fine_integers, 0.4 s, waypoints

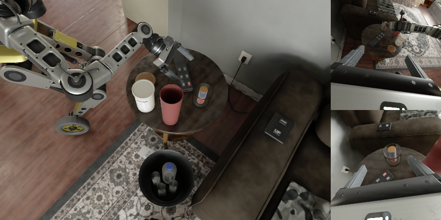R 597 -317 760, 71 -41 -57, -51 -86 -1, 110. L 422 84 968, 36 -77 -53, -87 -48 11, 110. Camera 444 -819 1430, 7 45 -89, 99 -15 0
59710,-31741,76036,25049,-6941,13074,11000,42210,8429,96824,20502,-11308,10443,11000

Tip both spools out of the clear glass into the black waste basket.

61694,-34006,69688,23255,-9095,12567,11000,42210,8430,96813,20493,-11311,10439,11000
